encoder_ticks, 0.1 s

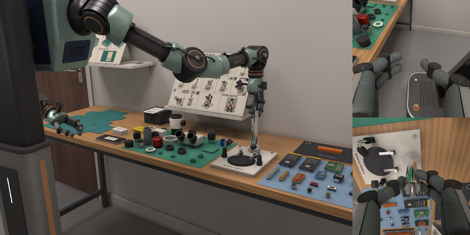R joints 39 41 51 31 -96 -15, 528 -595 177, 0 -1 -100, 99 -17 0, 13, tips 0 -16 144, 12 13 145, -12 16 146. L joints -36 17 115 77 -78 -7, 217 92 101, 0 -88 -47, -100 0 0, 30, tips 0 24 145, 12 -23 146, -12 -23 146. Torso joints 803. Base. Camera -748 -953 532, 84 47 -27, 48 -87 -3
2489,2514,2631,2398,950,1880,13,0,-16,144,12,13,145,-12,16,146,1637,2238,3358,2927,1160,1964,30,0,24,145,12,-23,146,-12,-23,146,803,0,0,2048

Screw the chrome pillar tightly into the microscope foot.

2491,2515,2628,2396,948,2180,0,0,17,124,12,-12,133,-12,-13,132,1636,2237,3359,2926,1160,1964,29,0,24,145,12,-23,147,-12,-23,147,803,0,0,2048
